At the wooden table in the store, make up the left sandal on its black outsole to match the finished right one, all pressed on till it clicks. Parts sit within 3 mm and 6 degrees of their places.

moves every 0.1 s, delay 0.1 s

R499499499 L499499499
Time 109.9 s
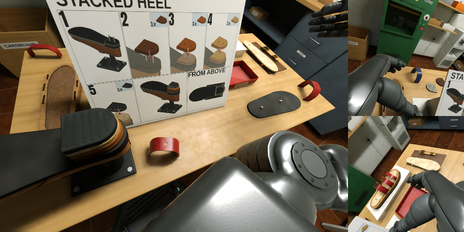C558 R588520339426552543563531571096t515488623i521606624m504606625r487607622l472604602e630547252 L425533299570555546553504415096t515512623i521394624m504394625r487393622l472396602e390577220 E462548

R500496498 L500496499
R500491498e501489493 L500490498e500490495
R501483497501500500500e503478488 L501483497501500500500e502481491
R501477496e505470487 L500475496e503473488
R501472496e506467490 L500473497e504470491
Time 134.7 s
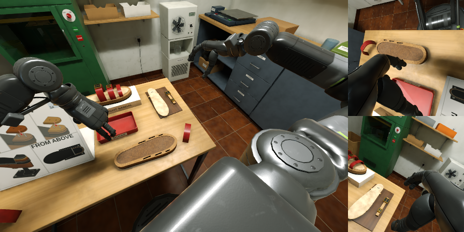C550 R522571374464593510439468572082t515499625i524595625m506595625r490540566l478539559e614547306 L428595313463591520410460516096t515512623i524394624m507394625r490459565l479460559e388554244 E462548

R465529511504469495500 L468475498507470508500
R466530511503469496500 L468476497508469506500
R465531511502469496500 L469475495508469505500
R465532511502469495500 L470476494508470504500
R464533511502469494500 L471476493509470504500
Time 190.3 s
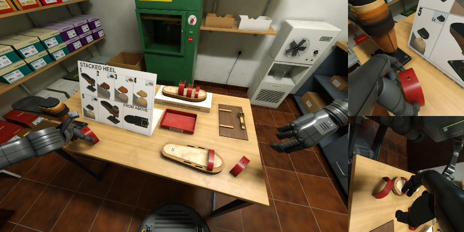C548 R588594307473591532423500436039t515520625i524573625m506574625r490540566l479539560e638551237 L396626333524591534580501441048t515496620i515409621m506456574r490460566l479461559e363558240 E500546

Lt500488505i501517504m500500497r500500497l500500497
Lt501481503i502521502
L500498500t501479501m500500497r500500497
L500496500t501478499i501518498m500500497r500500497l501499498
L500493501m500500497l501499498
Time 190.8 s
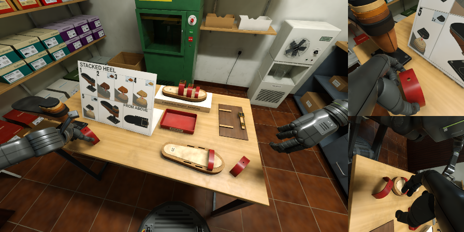C548 R588594307473591532423500436039t515520625i524573625m506574625r490540566l479539560e638551238 L396626333524591534581501441047t515496625i516412625m507456571r490460563l479460556e363558240 E500546

L500489501i501519498m500500497r500500497l501499498
L500487500t502480499m500500497r500500497l500500498
L500487500
L500490501m500500497r500499497l500500498
hold
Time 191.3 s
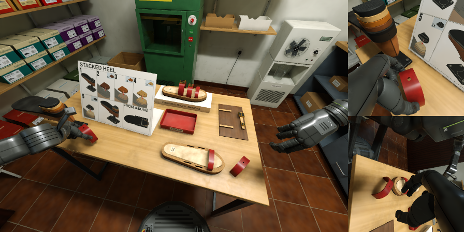C548 R588594307473591532423500436039t515520625i524573625m506574625r490540566l479539560e638551238 L396621333524591534581501441047t515496624i515411624m507456566r490460559l479460553e363556239 E500546

hold
L500500500m500499498r499499499l500499499
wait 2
Lr500498499
L500498501
L501495501
L507484502500501499500
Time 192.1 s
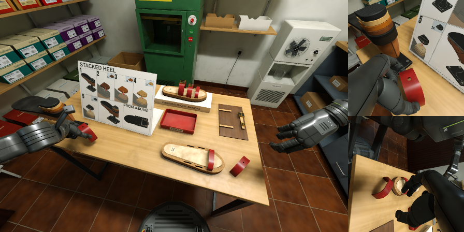C548 R588594307473591532423500436039t515520625i524573625m506574625r490540566l479539560e638551238 L397620333524591534581501441047t515496624i515411624m507455563r490457556l478458551e363556238 E500546

L518471504500504498500
L531465507499508498500
L543470509498511497500
L551478510498512496500e505509529
L554484509498513496500e507512532
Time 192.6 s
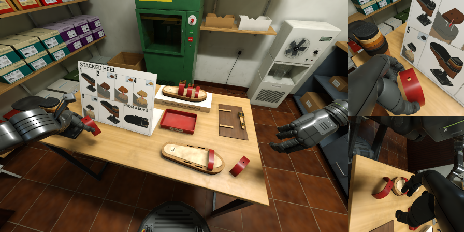C548 R588594307473591532423500436039t515520625i524573625m506574625r490540566l479539560e638551238 L410607336531590529573497432047t515496624i515411624m507455563r490457556l478458551e364558245 E500546

L555487507498514497500e509511535
L556490504498515497500
L556491502499515497500
L556491500500515497500
L556492498500515498500
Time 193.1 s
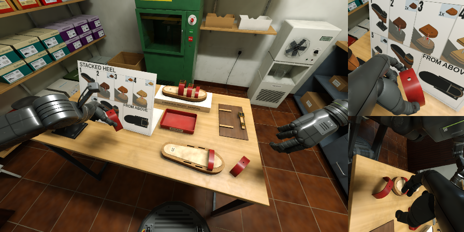C548 R588594307473591532423500436039t515520625i524573625m506574625r490540566l479539560e638551237 L438601338541589518555492417047t515496624i515411624m507455563r490457556l478458551e370564263 E500546

L556493496500515498500
L556494494500516498500
L556494492500516499500e523507535
L555495489501516499500e526505534
L555496486501517499500e529505533
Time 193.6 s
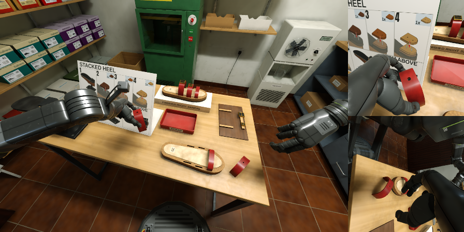C548 R588594307473591532423500436039t515520625i524573625m506574625r490540566l479539560e638551237 L467598335547588506530491405047t515496624i515411624m507455563r490457556l478458551e381568280 E500546

L554497483501517500500e530507531
L554498481502518500500e532507530
L552501479503518500500e533507527
L551505476503518500500e534508525
L547509474503518501500
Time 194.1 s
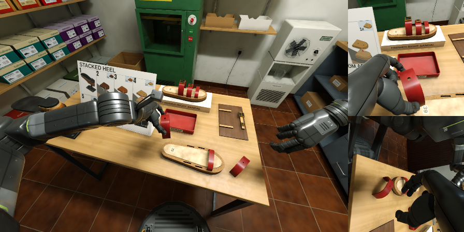C548 R588594307473591532423500436039t515520625i524573625m506574625r490540566l479539560e638551237 L494598326546589495501494400047t515496624i515411624m507455563r490457556l478458551e396572295 E500546

L545517472503518501500
L537527475503515501500
L526538481503511501500t500481499
L514539488502507500500
L505533494e503518493
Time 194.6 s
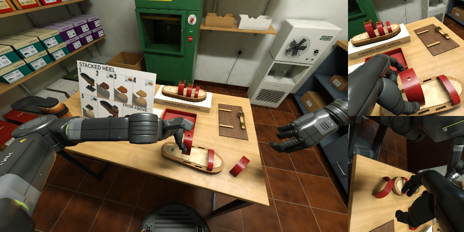C548 R588594307473591532423500436039t515520625i524573625m506574625r490540566l479539560e637551237 L513611314541590488476499403047t515496624i515411624m507455563r490457556l478458551e408582299 E500546

L500520498
L499509500
L499502500
hold
L499499500
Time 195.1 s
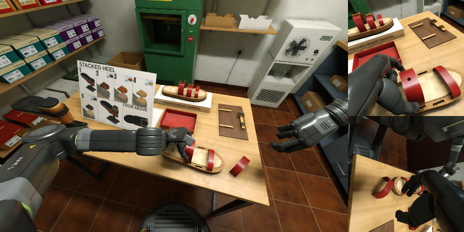C548 R588594307473591532423500436039t515520625i524573625m506574625r490540566l479539560e638551237 L514618313542590488474499403048t515496624i515412624m507455563r490457556l478458551e408585297 E500546

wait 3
L498499500
hold
hold
L499499499
hold
hold
L499500499
L500501498500499500500
L500503498
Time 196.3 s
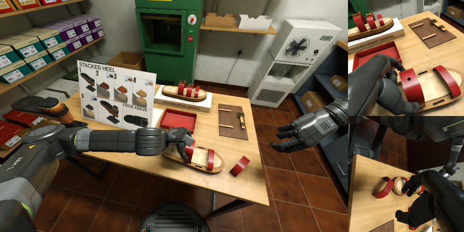C548 R588594307473591532423500436039t515520625i524573625m506574625r490540566l479539560e638551237 L513618313542590488474499403048t515496624i515412624m507455563r490457556l478458551e407585297 E500546

L499505499
L499506500
L499506500
L499505500
L499504500t502481499
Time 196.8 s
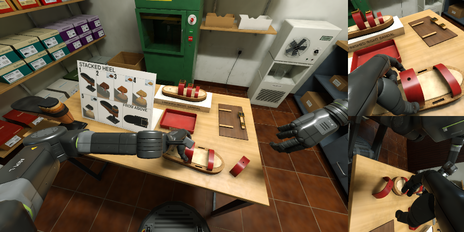C548 R588594307473591532423500436039t515520625i524573625m506574625r490540566l479539560e638551237 L514621313542590488475499403048t515496624i515412624m507455563r490457556l478458551e408587296 E500546

L499504500
L499504499
L499505499
L499507499499500500500
L499508499
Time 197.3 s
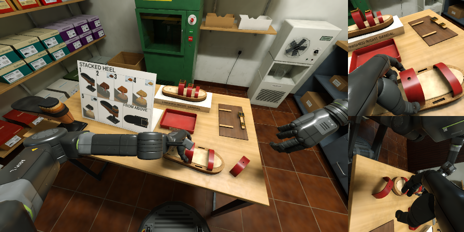C548 R588594307473591532423500436039t515520625i524573625m506574625r490540566l479539560e638551237 L514622313542590489475500403048t516496624i516412624m507455563r490457556l478458551e407587296 E500546

L499509499
L499511499
L499512499
L499499500500500500500
hold
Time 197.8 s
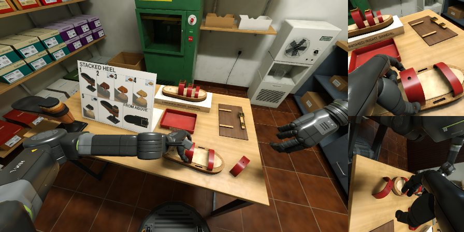C548 R588594307473591532423500436039t515520625i524573625m506574625r490540566l479539560e638551238 L514622313543589489475500403048t517497624i516412624m507455563r490457556l478458551e407588296 E500546

hold
hold
hold
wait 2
Rt500496500i500505501m500496498
Rt499487501i497514502m499483488
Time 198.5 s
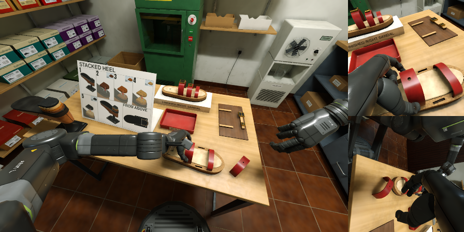C548 R588594307473591532423500436039t515519625i524575625m506573624r490540566l479539560e638551237 L513622313543590489475500403048t516497624i515412624m507455563r490457556l478458551e407588295 E500546

Rt500478501i496525501m499471468
Rt500477499i494523498m500476459
Rt501483498i494514497m501488465
Rt500488497i495507497m501498481
Rm500500492
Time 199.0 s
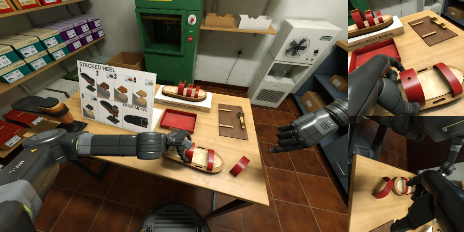C548 R588594307473591532423500436065t515492624i516600626m506543577r490540566l479539560e638551237 L513622313543590489475500403048t516497624i515412624m507455563r490457556l478458551e407588295 E500546

Rt500496499i499506498m500500497
hold
hold
hold
R491504498500501497500 L499499499499500501500t501484500i501514500
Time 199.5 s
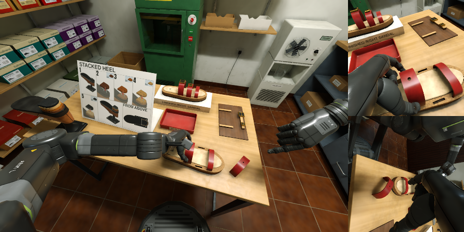C548 R588594307473591532423500436072t515488623i515605624m506543574r490540566l479539560e638551237 L513622313543590489475500403048t516497624i515412624m507455563r490457556l478458551e407588295 E500546

R483509495500502493500 Lt500495500i500505500
R475515493500504488500 Lt500501500i500500501
R471519491501505487500 L499497499t500502500i500499502
R469523490501501495500 L499488499t500502501i500499502
R470527490500497506500 L499477501500499500500t500503500i500499501
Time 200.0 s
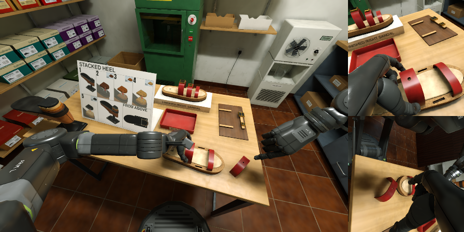C548 R577603303488593534421512440072t515488623i515605624m506543574r490540566l479539560e638552239 L513620313542590488475499403052t516498624i515409625m507455563r490457556l478458551e408587296 E500546

R473534491499495512500 L495463507500498499500t500505500i500495500m500501502r500501501l500501501
R477539492499496512500 L488455514501496497500t500507500i500491500m500501505r500501502l501502503e491475506
R486535495500497507500 L476457523501493496500t499506500m500502507r500502506l501502505e479474499
R494525498 L466465529502490495500m500501507r500501504e471479490
R498514499 L457473532503488496500m500500506r500501506e465483483
